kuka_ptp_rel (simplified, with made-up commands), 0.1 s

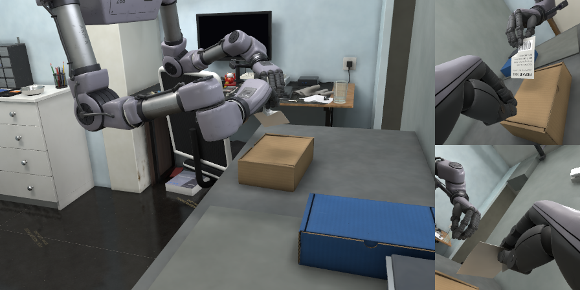R joints 6 0 100 92 -79 -75, 450 -2 1049, 15 83 -53, 9 52 85, 0, tips 15 39 124, 20 48 125, 5 46 125, -11 49 121, -28 48 110. L joints -17 22 130 59 -59 -38, 396 188 1011, 27 -32 -91, -58 69 -42, 0, tips 15 -41 124, 21 -51 126, 5 -50 126, -11 -51 122, -29 -52 109. Torso joints 667. Base. Camera 775 -913 1297, -43 84 -34, 90 44 -5

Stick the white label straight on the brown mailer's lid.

R: PTP_REL {A1 -0.13, A2 0.11, A3 0.13, A4 0.07, A5 0.01, A6 0.04}
L: PTP_REL {A1 -0.12, A2 -0.16, A3 0.07, A4 -0.09, A5 -0.05, A6 -0.05}
SET_base({forward -0.8, left -0.2, turn_left 0.10})
